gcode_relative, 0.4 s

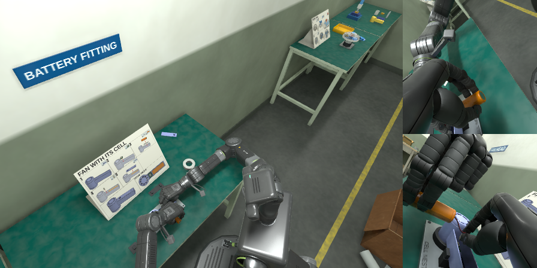R 477 -7 71, 31 57 -76, 47 60 64, 0, tips 15 40 124, 17 49 125, 6 45 64, -10 42 57, -22 41 52. L 387 27 97, -7 -16 -98, 40 90 -18, 16, tips 16 -30 124, 24 -60 125, 7 -61 125, -10 -43 56, -22 -42 51. Base. Camera 217 429 1177, 16 -65 -74, -94 -33 8

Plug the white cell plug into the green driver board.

T1 G91 G1 X1.1 Y2.0 Z-2.3 A0.4 B0.6 C0.7 S0.0
T2 G91 G1 X1.4 Y0.0 Z-3.2 A0.0 B0.0 C0.0 S1.2
